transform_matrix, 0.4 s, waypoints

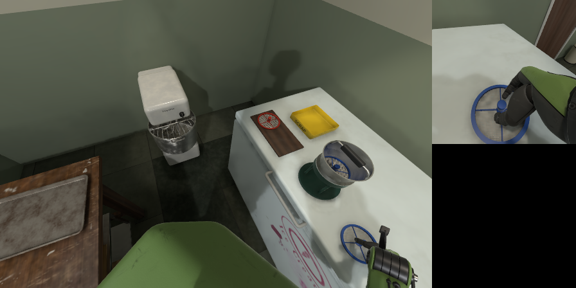R 467 -377 33, 38 22 -90, 24 -96 -14, 20, tips 15 22 124, 15 71 126, 6 43 74, -10 40 66. Base. Camera 107 43 735, 45 34 -83, 60 -80 0
matrix: 0.894 0.237 0.379 0.467 0.160 -0.961 0.224 -0.377 0.418 -0.140 -0.898 0.033; gripper: 0.020; thumb: 0.015 0.022 0.124; index: 0.015 0.071 0.126; middle: 0.006 0.043 0.074; ring: -0.010 0.040 0.066
base: 0.000 0.000 0.000

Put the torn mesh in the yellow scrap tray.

matrix: 0.893 0.246 0.377 0.466 0.168 -0.959 0.228 -0.378 0.418 -0.140 -0.898 0.027; gripper: 0.010; thumb: 0.015 0.029 0.125; index: 0.015 0.063 0.126; middle: 0.006 0.043 0.075
